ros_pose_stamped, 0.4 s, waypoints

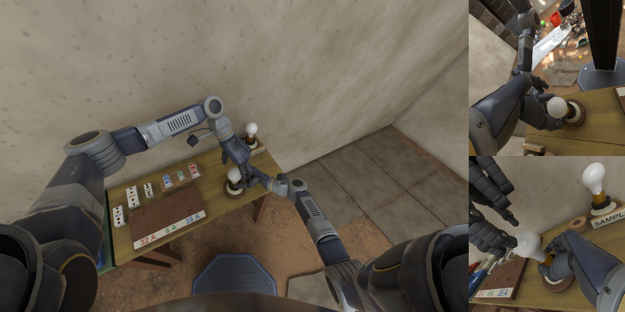R 436 -5 68, -24 92 -30, 97 25 0, 14, tips 17 27 124, 17 67 125, 6 45 63, -10 43 56, -22 41 50. L 433 -3 172, 0 0 -100, 66 75 0, 79, tips 19 1 125, 23 -95 126, 5 -92 126, -10 -42 59, -22 -40 54. Base. Head 0 55. Camera 103 0 737, 57 0 -82, 0 -100 0
right_pose: {position: {x: 0.4359, y: -0.0047, z: 0.0685}, orientation: {x: -0.494, y: -0.639, z: -0.361, w: 0.467}}
right_gripper: {position: 0.0137}
right_thumb: {thumb_x: 0.0174, thumb_y: 0.0270, thumb_z: 0.1242}
right_index: {index_x: 0.0174, index_y: 0.0666, index_z: 0.1251}
right_middle: {middle_x: 0.0061, middle_y: 0.0448, middle_z: 0.0628}
right_ring: {ring_x: -0.0101, ring_y: 0.0427, ring_z: 0.0555}
right_little: {little_x: -0.0218, little_y: 0.0415, little_z: 0.0505}
left_pose: {position: {x: 0.4335, y: -0.0026, z: 0.1725}, orientation: {x: -0.355, y: -0.935, z: -0.002, w: 0.001}}
left_gripper: {position: 0.0790}
left_thumb: {thumb_x: 0.0190, thumb_y: 0.0007, thumb_z: 0.1249}
left_index: {index_x: 0.0232, index_y: -0.0946, index_z: 0.1261}
left_middle: {middle_x: 0.0051, middle_y: -0.0922, middle_z: 0.1258}
left_ring: {ring_x: -0.0097, ring_y: -0.0418, ring_z: 0.0590}
left_little: {little_x: -0.0217, little_y: -0.0397, little_z: 0.0541}
base: {forward: 0.0000, left: 0.0000, turn_left: 0.000}
head: {pan: 0.000, tilt: 0.969}

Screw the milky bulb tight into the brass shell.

right_pose: {position: {x: 0.4357, y: -0.0065, z: 0.0634}, orientation: {x: -0.497, y: -0.641, z: -0.357, w: 0.464}}
right_gripper: {position: 0.0002}
right_thumb: {thumb_x: 0.0167, thumb_y: 0.0649, thumb_z: 0.1072}
right_index: {index_x: 0.0221, index_y: 0.0291, index_z: 0.1072}
right_middle: {middle_x: 0.0061, middle_y: 0.0449, middle_z: 0.0627}
right_ring: {ring_x: -0.0105, ring_y: 0.0422, ring_z: 0.0561}
right_little: {little_x: -0.0214, little_y: 0.0414, little_z: 0.0505}
left_pose: {position: {x: 0.4343, y: -0.0024, z: 0.1823}, orientation: {x: -0.355, y: -0.935, z: -0.002, w: 0.002}}
left_gripper: {position: 0.0853}
left_thumb: {thumb_x: 0.0160, thumb_y: 0.0040, thumb_z: 0.1243}
left_index: {index_x: 0.0238, index_y: -0.0969, index_z: 0.1254}
left_middle: {middle_x: 0.0054, middle_y: -0.0971, middle_z: 0.1255}
left_ring: {ring_x: -0.0097, ring_y: -0.0413, ring_z: 0.0642}
left_little: {little_x: -0.0217, little_y: -0.0396, little_z: 0.0569}
base: {forward: 0.0004, left: 0.0000, turn_left: 0.000}
head: {pan: 0.002, tilt: 0.967}
